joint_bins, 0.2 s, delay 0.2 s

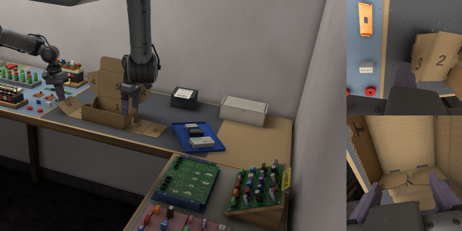R joints -2 7 -22 86 -37 -80 -29, 349 -114 81, -1 -1 -100, 100 -4 -1, 88. L joints 3 21 -11 73 -63 -50 66, 368 241 50, -1 -24 -97, -3 -97 24, 0. Torso joints 774. Base. Camera -976 -685 736, 87 25 -42, 31 -95 9

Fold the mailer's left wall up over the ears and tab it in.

128 128 128 129 128 128 128 239 134 134 111 129 129 146 142 109 128 128 128 128
